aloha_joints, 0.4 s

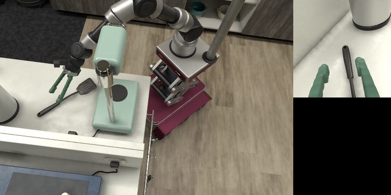R joints 15 42 3 84 70 15 106, 815 -105 401, 75 10 -65, 2 -99 -13, 56. Torso joints 152. Camera 844 520 1412, -33 -31 -89, -78 63 7
[0.254, 0.739, 0.051, 1.469, 1.225, 0.258, 1.850, 0.58, 0.152]

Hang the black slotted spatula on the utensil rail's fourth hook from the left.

[0.238, 0.809, 0.040, 1.402, 1.221, 0.242, 1.870, 0.44, 0.152]
